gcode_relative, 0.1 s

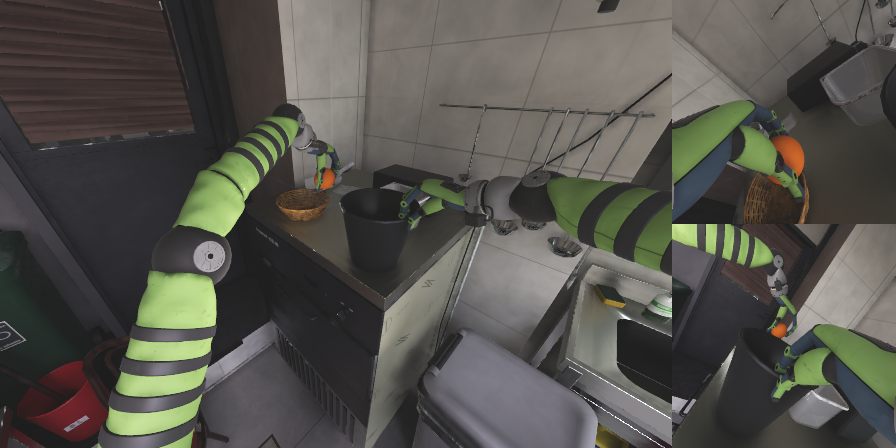R 556 -166 163, 42 32 -85, 68 51 53, 2, tips 15 29 146, 24 45 144, 5 47 144. L 809 49 173, 26 -1 -97, -81 55 -22, 70, tips 15 0 146, 23 -83 144, 6 -86 144. Camera 62 -2 443, 86 2 -50, 2 -100 0

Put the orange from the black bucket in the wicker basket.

T1 G91 G1 X0.0 Y0.0 Z0.0 A0.0 B0.0 C0.0 S0.0
T1 M100 (index) 0.1 -1.2 -1.0
T2 G91 G1 X13.3 Y13.3 Z-11.1 A-0.3 B0.0 C1.9 S55.1
